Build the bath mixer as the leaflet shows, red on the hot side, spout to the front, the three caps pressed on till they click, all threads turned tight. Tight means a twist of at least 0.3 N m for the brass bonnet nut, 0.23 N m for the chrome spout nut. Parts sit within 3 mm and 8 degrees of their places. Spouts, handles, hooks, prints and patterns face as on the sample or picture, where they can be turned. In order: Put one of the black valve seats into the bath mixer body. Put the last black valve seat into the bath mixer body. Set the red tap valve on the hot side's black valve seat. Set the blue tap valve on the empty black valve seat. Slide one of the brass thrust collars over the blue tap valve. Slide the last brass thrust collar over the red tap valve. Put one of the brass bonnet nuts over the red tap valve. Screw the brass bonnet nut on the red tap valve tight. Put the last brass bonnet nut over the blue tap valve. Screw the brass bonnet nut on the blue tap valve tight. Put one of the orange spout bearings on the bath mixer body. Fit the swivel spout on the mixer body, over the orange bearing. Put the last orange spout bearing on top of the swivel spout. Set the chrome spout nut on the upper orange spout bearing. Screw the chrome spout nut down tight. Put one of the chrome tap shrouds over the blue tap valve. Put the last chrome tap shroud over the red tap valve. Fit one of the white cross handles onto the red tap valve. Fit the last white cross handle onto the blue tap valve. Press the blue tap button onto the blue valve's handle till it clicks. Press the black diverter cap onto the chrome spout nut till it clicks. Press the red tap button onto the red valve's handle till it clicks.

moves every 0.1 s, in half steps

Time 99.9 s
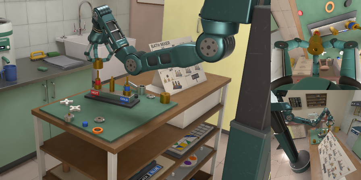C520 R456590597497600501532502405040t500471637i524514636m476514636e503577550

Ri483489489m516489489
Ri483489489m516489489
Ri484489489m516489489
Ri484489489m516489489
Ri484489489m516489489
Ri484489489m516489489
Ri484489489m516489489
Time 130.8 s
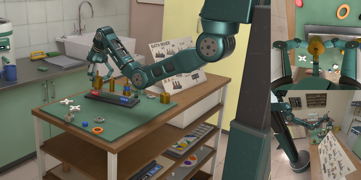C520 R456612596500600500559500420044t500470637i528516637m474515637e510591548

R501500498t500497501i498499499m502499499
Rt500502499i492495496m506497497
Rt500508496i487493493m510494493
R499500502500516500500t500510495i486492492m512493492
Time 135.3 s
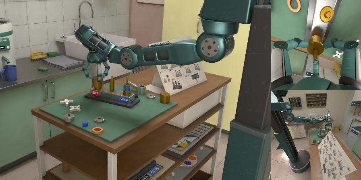C520 R456612597500600501432501427041t500470637i525515636m477513635e498570547

R503498499497496501500t500499500i499500500m501500500
R501500498497462501500i501500500m499500500
R501500498498424499500t500498500i501501500m499501500
R501500498500406500500t500498499i502501500m499501499
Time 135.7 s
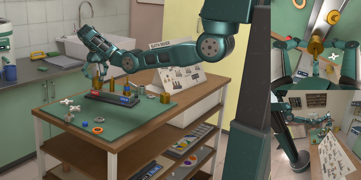C520 R456612596500600500453500412044t500468637i526515636m475514636e500576546

R500500500500402500500t500497501i503502502m498501499
R500502500500402500500i503501503m498501500
R502500501500402500500i501501502m497502503
R502500501500402500500t500500501
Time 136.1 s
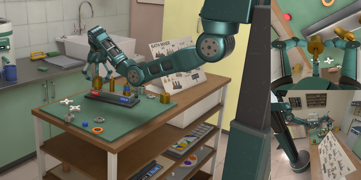C520 R456612596500600500521500402050t500465638i529517639m473516636e506588546

R501500503500408500500t500505498i498499498m502499500
R502500501500444500500t500507498i496498498
Ri496498498
R501500498500500500500t500498500i497498499m505497499
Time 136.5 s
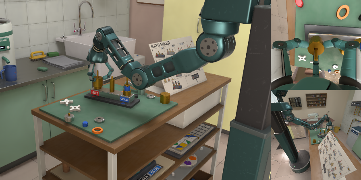C520 R456612597500600501560500420044t500470637i527516637m474515637e510591548

R501500498500510500500t500497501i498499499m501499499
R501500498499534502500t500504498i491495495m508495495
R500500500499560502500t500512495i483490490m515491490
R500500500500572500500t500516492i480488486m520489486
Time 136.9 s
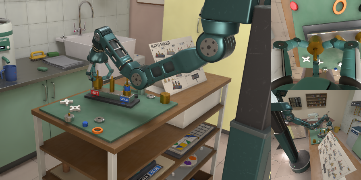C520 R456612596499600500540500409041t500470637i525514636m476514635e508590546

R499502502501576498500i481489487m519489488
R500500500500576500500t500514493
R500500500500576500500
R500500500500576500500
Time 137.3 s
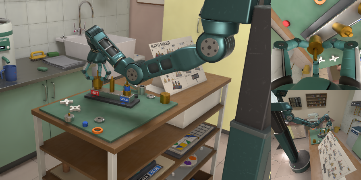C520 R456612596500600500487500401041t500470637i525514636m476514635e503584545

R500500500500574500500
R500500500500574500500
R502500501500570500500
R503500499500546500500
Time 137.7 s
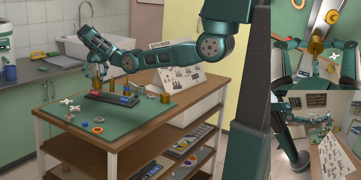C520 R456612596500600501438500421041t500470637i525514636m476514635e498572547

hold
hold
hold
R503500499500502500500t500507497i490494495m510494495
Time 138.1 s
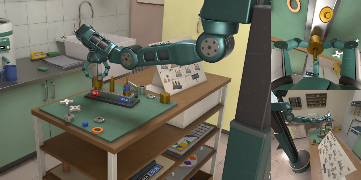C520 R456612596500600501432501427041t500470637i524514636m476514635e498570548

R500500500498496499500t500500499i499500500m501500500
R500502500498462499500t500499500i501500500m499500500
R500502500500424500500t500498500i501501500m498501500
R500502500500406500500t500498500i502501500m498501500
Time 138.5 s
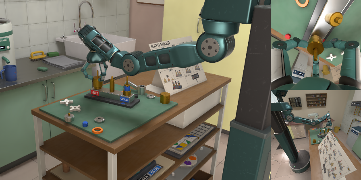C520 R456612596500600500460500408045t500467637i526515636m475515636e499576546

R500500500500400500500t500497501i502501501m498501500
R500500500500400500500t500497502i503502503m498501501
R502500501502402501500
R502500501500402500500t500500501i501501501m498501502
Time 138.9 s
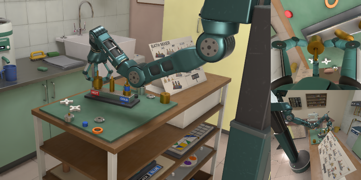C520 R456612596500600501530500405050t500464639i529517639m473516637e506588546

R501500503500410500500t500506497i498499498m502499500
R501498503500444500500t500508497i496498498m505497500
Rt500506498m503498499
R501500498499500502500t500498501i501500500m501500499
